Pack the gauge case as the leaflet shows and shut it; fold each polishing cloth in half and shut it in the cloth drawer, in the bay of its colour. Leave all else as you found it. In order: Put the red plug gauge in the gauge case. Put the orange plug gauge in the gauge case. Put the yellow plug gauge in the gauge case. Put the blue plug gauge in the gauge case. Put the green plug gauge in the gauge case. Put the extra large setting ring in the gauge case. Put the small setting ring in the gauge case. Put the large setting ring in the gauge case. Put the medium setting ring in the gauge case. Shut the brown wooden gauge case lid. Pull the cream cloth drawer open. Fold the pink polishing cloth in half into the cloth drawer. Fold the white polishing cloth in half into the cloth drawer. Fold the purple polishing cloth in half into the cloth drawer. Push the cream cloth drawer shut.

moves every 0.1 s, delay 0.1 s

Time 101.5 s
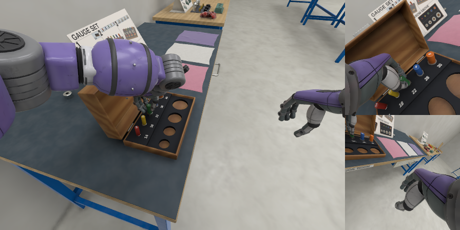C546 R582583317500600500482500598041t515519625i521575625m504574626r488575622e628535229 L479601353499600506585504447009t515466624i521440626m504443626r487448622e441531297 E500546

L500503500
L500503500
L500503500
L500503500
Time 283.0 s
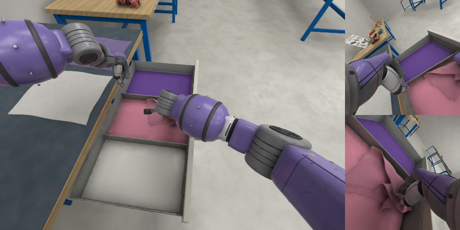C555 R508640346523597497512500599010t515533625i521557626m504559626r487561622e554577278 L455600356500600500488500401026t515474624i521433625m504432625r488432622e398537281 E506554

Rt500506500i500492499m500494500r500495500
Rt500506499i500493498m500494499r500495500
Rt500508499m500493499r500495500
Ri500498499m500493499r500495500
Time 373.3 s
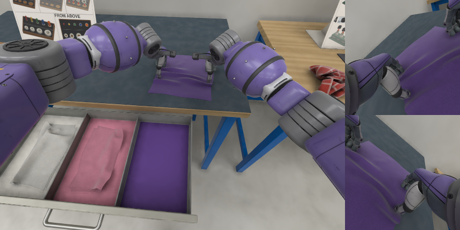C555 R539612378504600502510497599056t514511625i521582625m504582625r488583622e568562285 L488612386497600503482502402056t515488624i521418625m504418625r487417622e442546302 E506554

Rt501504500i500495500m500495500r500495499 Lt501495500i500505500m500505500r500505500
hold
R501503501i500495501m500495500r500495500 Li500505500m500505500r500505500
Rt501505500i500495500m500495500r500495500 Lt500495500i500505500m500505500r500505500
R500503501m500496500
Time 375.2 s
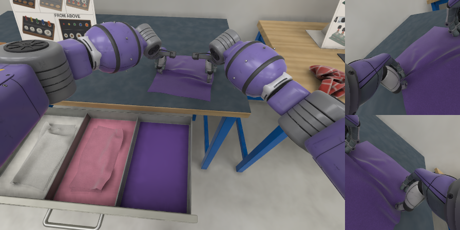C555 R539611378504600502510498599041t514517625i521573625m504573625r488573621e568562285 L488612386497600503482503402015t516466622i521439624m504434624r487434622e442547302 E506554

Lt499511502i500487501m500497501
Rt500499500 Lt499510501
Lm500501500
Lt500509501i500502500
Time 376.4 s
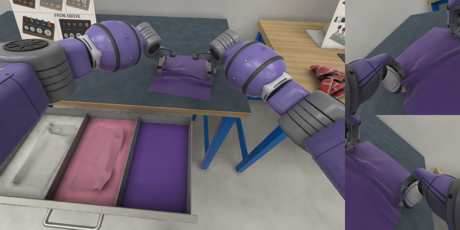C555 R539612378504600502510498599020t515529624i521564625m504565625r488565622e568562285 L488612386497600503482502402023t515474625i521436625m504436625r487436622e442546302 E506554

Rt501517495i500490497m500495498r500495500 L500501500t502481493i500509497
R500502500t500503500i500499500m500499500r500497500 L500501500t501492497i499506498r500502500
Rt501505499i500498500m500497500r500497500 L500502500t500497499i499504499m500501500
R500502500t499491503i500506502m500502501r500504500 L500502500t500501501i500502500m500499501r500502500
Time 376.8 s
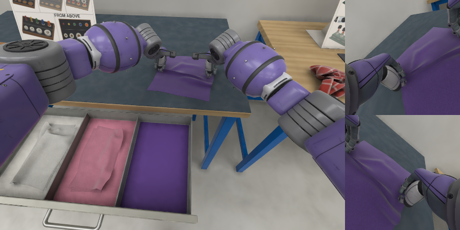C555 R539612378504600502510498599005t516539622i521558623m504561624r488560622e568562285 L488612386496600503482503402001t516457620i521441623m504440623r487440622e442547301 E506554

R500503500t500492502 L499503500t500503501i500501500r500502500
R500504500 Lt500504502i500500501m500499501
Rt500492502 Lt500504502i500499501
Rt500491502i500503501 Lt500505502i500498501
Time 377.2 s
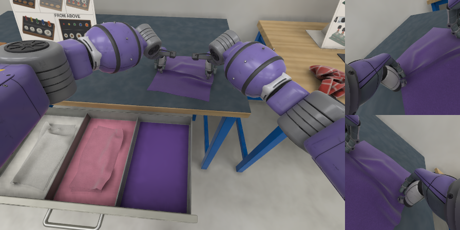C555 R539612379504600502510497599011t515536623i521562625m504563625r488564622e568562285 L488612387497600504482503402004t516460622i521442624m504439624r487442622e443547302 E506554

Rt499490502 Lr500501500
Rt499488502i500503501m500501501 Li500498501
R500504499 Lt499505501
Rt500488502i500504501
Rt500489503 Li500497501
Rt500489503 Lm500499501
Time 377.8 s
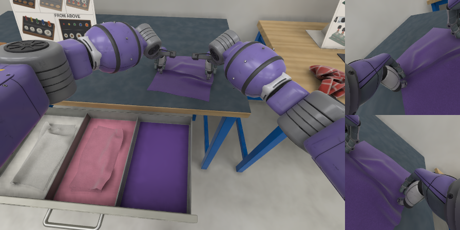C555 R539612379504600502510497599016t515532623i521563625m504563625r488564622e568562285 L488612387497600504482503402007t515463623i521442624m504439624r487443622e442547302 E506554

R501504499
Rt500489502i501500500 Lt500501501i500498501m500500501
Rt500488501i500498499 L499503500t501493498i500503499m500502499
Lt502485494i500507497m500505498
L499502500t502479491i500511496m501507497r500501500
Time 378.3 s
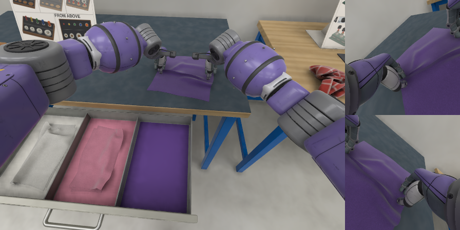C555 R539612379503600502510497599018t515531625i521565626m504564626r488564622e568562285 L488612387497600504482503402006t516462623i521442624m504439625r487443622e442547302 E506554

hold
L500502499t502484493
Rt500499500i500499500m500498499r500495500 Lt501483493i499511496
Rt501506499i500497500m500497499r500494500 Li499512496m500504499r500501500
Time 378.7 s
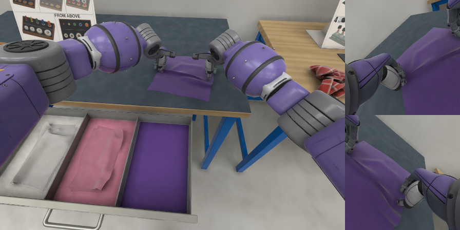C555 R539612379504600502510497599019t515530624i521563625m504564626r488564622e568562285 L488612386497600504482503402000t516458622i521442624m505443623r487444622e442547301 E506554

Rt501508498i500496499m500497499
Rm500498499 Lr500501500
Rm500498500r500498500 Lt501482492i499513495m500505498r500501500
Rt500503500i500501500m500499500 Lr500501500
Rt500501500
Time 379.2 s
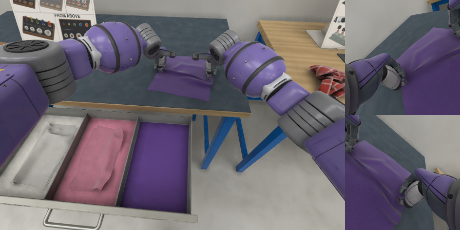C555 R539612378503600502510498599012t515533623i521560624m504560625r488557622e568562285 L488612387497600504482503402000t516458622i521442624m505444624r487446622e442547302 E506554

hold
Rt500500501i500501501
R500502501t500499501i500501501m500501501
R500498501t500494501i500506501m500507501r499507501
R500493501t500485501i500514501m500515501r500513501
R500489500t500481500i500518500m500514500r500523500
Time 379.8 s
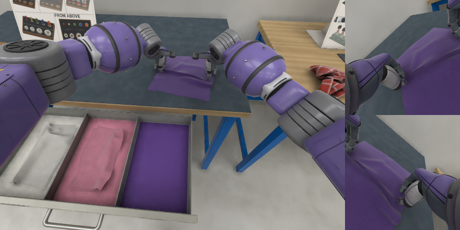C555 R539611378504600502510498599020t515530624i521564625m504564626r487561622e568562285 L488612386497600504482503402000t516458622i521442624m505444624r487446622e442547301 E506554

R500490497i500514500m500515500
R500495496
R500500497t500497500r500504499
R500504498
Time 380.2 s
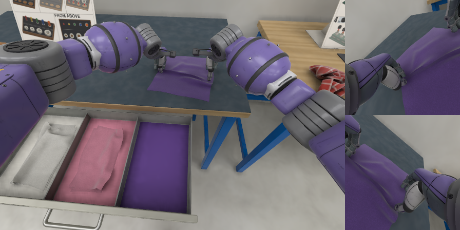C555 R539608377504600502510498599053t515513624i521581626m504581626r488581622e570561285 L488612386497600504482503402000t516458622i521442624m505444624r487446622e442547302 E506554

R500507499
R500508500
R500508501
hold
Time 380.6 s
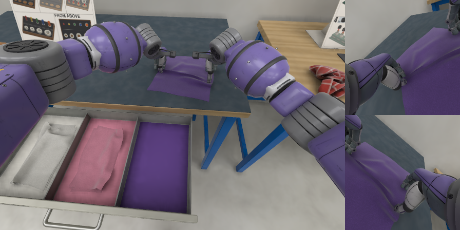C555 R539610377504600502510498599054t515512625i521581626m504582626r488582621e570562285 L488612386497600504482503402000t516458622i521442624m505444624r487446622e442547302 E506554

hold
hold
R500502500
R500503500
R500504500
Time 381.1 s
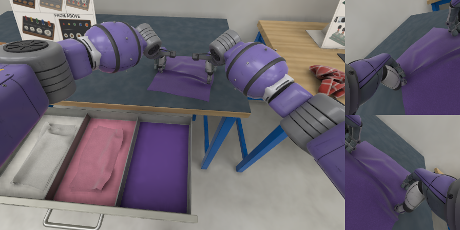C555 R539611377504600502510498599054t515512625i521581626m504582626r488582621e569563284 L488612386497600504482503402000t516458622i521442624m505444624r487446622e442547302 E506554

R500504501
R500505501
hold
hold
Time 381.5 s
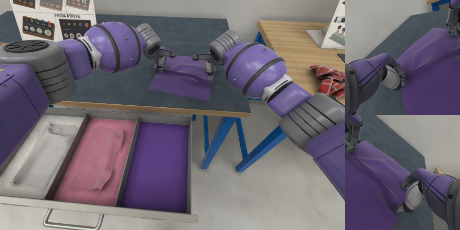C555 R539612377503600502510498599055t514511624i521581626m504582626r488582621e569563285 L488612387497600504482503402000t516458622i521442624m505444624r487446622e442547302 E506554

Rt501502500
hold
Rt502502500
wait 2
Rt501504500i500497500m500496500r500497500
R500504500t501510500i500495500m500494500r500491500
Rt501511500r500495500
Rt501502500i500494500m500494500r500495500
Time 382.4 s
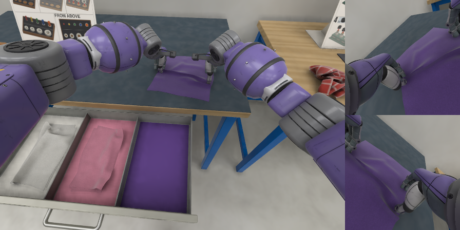C555 R539612377503600501510498599050t514512624i521578626m504577626r488576621e569563285 L488612387497600504482503402000t516458622i521442624m505444624r487446622e442547302 E506554

Ri500497500m500498500r500496500
Rt502514499i500493499m500496499r500494500 Lr500501500
Rt503527495i500487497m500494498r500495500
Rt504536491i500483495m500491497
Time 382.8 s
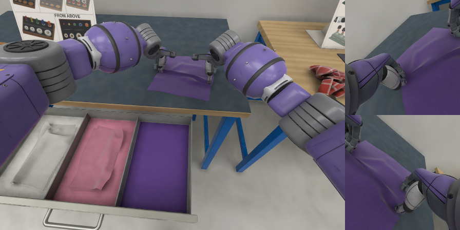C555 R539612377503600501510498599043t514514624i521571625m504572625r488571621e569563285 L488612387497600504482503402000t516458622i521442624m505444624r487446622e442547302 E506554

R501504501t503531491i500486496m500491498r500496500
Rt501511497i500493499m500493499r500493500
Rt499497503i500499502m500496501r500492500
Rt499492504i500500501r500494500
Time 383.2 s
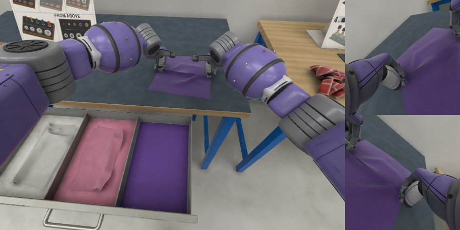C555 R539612377504600502510498599002t517543618i521558623m504562623r488564621e569563284 L488612386497600504482503402000t516458622i521442624m505444624r487447622e442547302 E506554

R500502500t500503500i499494499m500495500r500495500
R500503500t501510497i499491498m500493499r500495500
Rt501509497i500493498m500494499
R501504500t500506498i500494499r500497500
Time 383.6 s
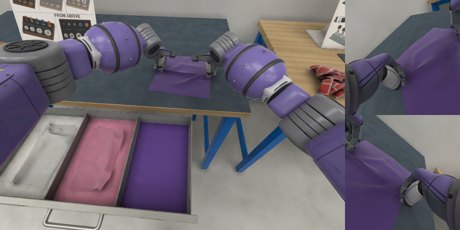C555 R539612377504600502510497599002t517540621i520556623m504559624r488557621e569563284 L488612386497600504482503402000t516458622i521442624m505444624r487447622e442547302 E506554

Rt500503500i500496500m501496500r500497500
Rt499500500i500498500m501498500
Rt499498501i500499500r500497500
Rt499498501i500499500m500500501
Rt499497502i500500501r500498500
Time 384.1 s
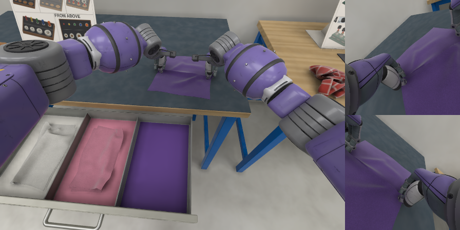C555 R539612377503600503510497599002t516539622i521555624m505556624r488553622e569563284 L488612386497600504482503402000t516458622i521442624m505444624r487447622e442547302 E506554

Rt499496502i500501501
hold
Rr500499500
hold
Rt499502500i500497500m500498500
R500504499t500510497i500493498m500496499
Rt502519492i499488495m500493497r500499500
R500504499t502520491i499486494m500493497r500498500
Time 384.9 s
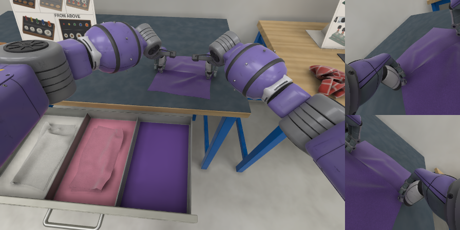C555 R539612377503600503510497599000t516539623i521554625m504554625r488551622e569563285 L488612386497600504482503402000t516458622i521442624m505444624r487447622e442547302 E506554

hold
R501503500
hold
Rt502520492m501493497r500499500
Ri500485494
hold
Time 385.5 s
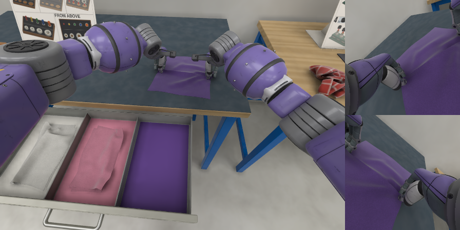C555 R539612377503600502510497599000t516540623i520554625m504553625r488549622e569563284 L488612386497600504482503402000t516458622i521442624m505444624r487447622e442547302 E506554

Rt502520491
Rt502521491r500499500
Rm500492497
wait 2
Ri500484494
R501503500 L500502500
R501502500 L500501500
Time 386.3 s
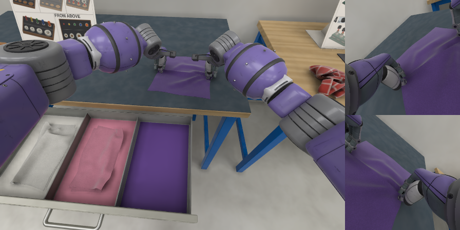C555 R539612377504600502510497599000t517540623i523553625m504551625r488547622e569563285 L488612386497600504482503402000t516458622i521442624m505444624r487447622e442547302 E506554

R500499500t501522491m500493497 L500498500
R500495500 L500494501
R500491500i495486494 L501490501
R500488500t502521491i495485494m501494497 L501488500i499514495
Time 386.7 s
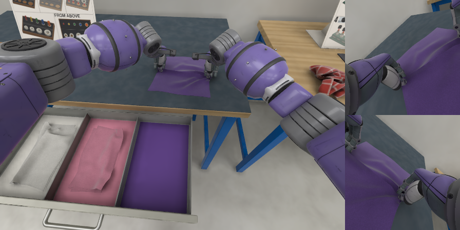C555 R539610377504600502510498599000t516543623i525552626m503550625r488547622e569563284 L488610386496600503482503402000t516458622i521442624m505444624r487447622e442546301 E506554

R500488500 L500488499
R500488500i495484493 L500489500
R500488500500500499500t502521490m501493496 L501489501499500500500t502481492
R499489501 L501490501
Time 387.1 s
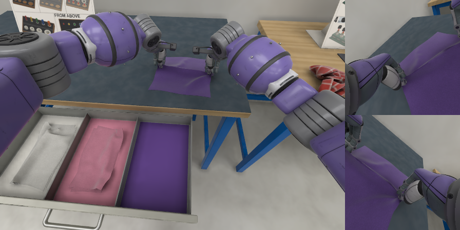C555 R539605377504600502510498599000t515543623i523552626m503550625r488547622e570561285 L488605386497600503482503402000t516457622i520442625m505445624r487447622e441544302 E506554

R499492500i497483493 L500492500
R499495500 L500494500m500505498
R500497500 L500497500500499500500r500501500
hold
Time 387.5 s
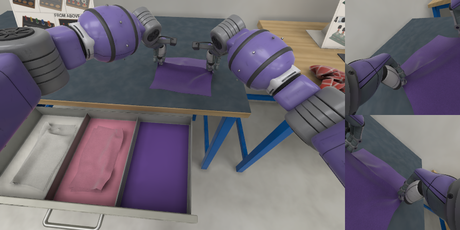C555 R538602377505600502510497599000t515543623i522552626m503550625r488547622e570560285 L489602387496600503482502402000t516457623i520442625m504445624r487447622e441542302 E506554

Li500515494
Rt503521490 L500500500
Lt501481491
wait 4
R500497500501501501500 L500497500500501499500
R500494500 L500494499
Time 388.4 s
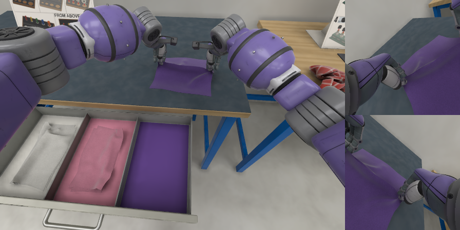C555 R538601377504600502510497599000t515543623i522552626m503550625r488547622e570560285 L489602386497600502483502402000t517457623i522442625m504446624r487448622e441542302 E506554

R500489500500501501500 L500489498
R500485500 L500485498
R500482499500500501500 L499480497500500499500
R500480498 L500478496499501499500
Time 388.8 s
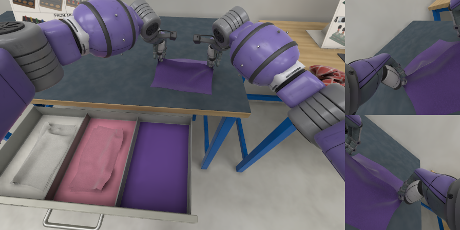C555 R538596377503600503511497599000t515543623i522552626m503550625r488547622e571558286 L489596386497600503482502402000t517457623i522442625m504446624r487448622e439540302 E506554

R500480499499500501500 L500479496499501499500e493487500
R500480499 L499481496499500499500
R499482498500500501500 L498482496
R499483497500500501500 L498483496
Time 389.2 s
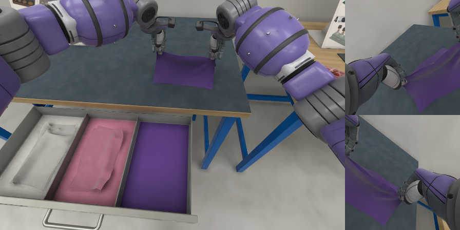C555 R538587376502600502511498599000t515543623i522552626m503550625r488547622e572555287 L488587384499600502482502402000t517457623i522442625m504446624r487448622e435535302 E506554

R500483496499500501500 L499483495500500499500
R500482496e505490501 L499483493499500499500
R501483495500499501500 L499483492
R500483494 L499482492499499500500
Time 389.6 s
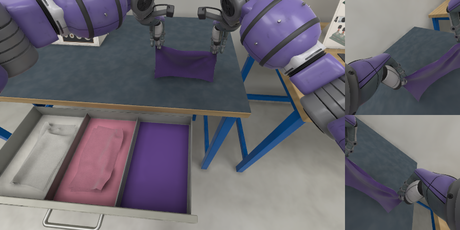C555 R538580374501600502511498599000t515543623i522552626m503550625r488547622e574552287 L488580381500600501482501402000t517457623i522442625m504446624r487448622e432532301 E506554

R500483492499499500500 L500483490499498500500
R499483492499499500500 L499482489
R500483491499498500500 L499482488499498500500
R500483491499498500500 L499484488
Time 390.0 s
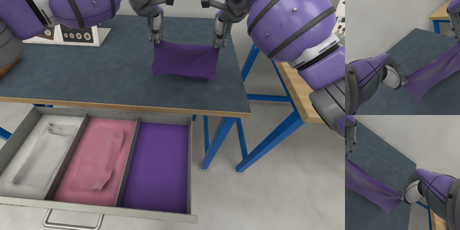C555 R538573371500600501509499600000t515543623i522552626m503550625r488547622e576550287 L487572377500600501484501401000t517457623i522442625m504446624r487448622e429528301 E506554

R500489495 L500490493
hold
L500500500
R500500500
